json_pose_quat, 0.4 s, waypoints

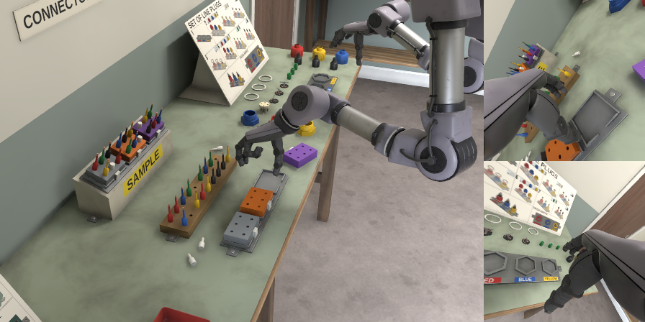R 514 -233 142, 23 0 -97, 97 -10 23, 96, tips 15 -12 123, 26 105 124, 5 106 125, -16 106 122, -40 102 103. L 336 366 64, -6 23 -97, -97 -24 0, 77, tips 15 -1 124, 25 -93 125, 5 -93 125, -11 -40 66, -27 -38 59. Base. Camera -379 1130 786, 59 -58 -56, -70 -71 0
{"right": {"position": [0.514, -0.233, 0.142], "rotation": [0.076, 0.735, 0.668, 0.086], "gripper": 0.096, "thumb": [0.015, -0.012, 0.123], "index": [0.026, 0.105, 0.124], "middle": [0.005, 0.106, 0.125], "ring": [-0.016, 0.106, 0.122], "little": [-0.040, 0.102, 0.103]}, "left": {"position": [0.336, 0.366, 0.064], "rotation": [0.072, -0.782, 0.612, 0.093], "gripper": 0.077, "thumb": [0.015, -0.001, 0.124], "index": [0.025, -0.093, 0.125], "middle": [0.005, -0.093, 0.125], "ring": [-0.011, -0.040, 0.066], "little": [-0.027, -0.038, 0.059]}, "base": [0.000, 0.000, 0.000]}

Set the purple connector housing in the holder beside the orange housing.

{"right": {"rotation": [0.074, 0.735, 0.668, 0.086]}, "left": {"position": [0.335, 0.366, 0.064], "rotation": [0.072, -0.782, 0.612, 0.092], "gripper": 0.078}, "base": [-0.019, -0.008, -0.213]}
